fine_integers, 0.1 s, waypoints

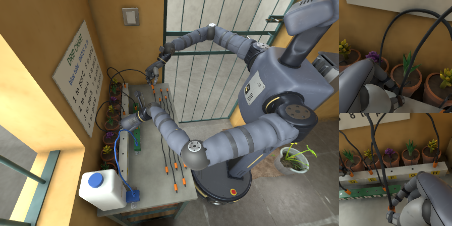R 616 -125 180, -16 65 -74, 98 -1 -21, 1, tips 15 35 124, 16 59 125, 6 45 62, -10 43 55, -22 42 51. L 725 120 87, 51 -38 -77, -60 -80 0, 0, tips 16 -39 124, 16 -55 125, 6 -45 64, -10 -42 57, -22 -41 51. Base. Camera 445 585 751, 5 -66 -75, -99 -14 6
61612,-12460,18006,-18125,-16634,-4553,141,1495,3548,12407,1577,5895,12465,645,4481,6248,-1027,4328,5532,-2192,4185,5061,72481,12029,8686,26251,-8831,9478,0,1597,-3885,12407,1627,-5530,12541,637,-4477,6431,-1007,-4226,5720,-2213,-4118,5144,0,0,0

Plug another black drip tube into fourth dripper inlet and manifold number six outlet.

61578,-12504,18018,-18124,-16636,-4556,0,1551,4692,12008,1748,4708,12057,633,4387,6397,-1053,4323,5537,-2140,4162,5098,72427,12062,8510,26253,-8821,9466,0,1536,-3752,12256,1615,-5616,12392,635,-4303,7031,-1025,-4083,6178,-2109,-4022,5584,12,0,-4
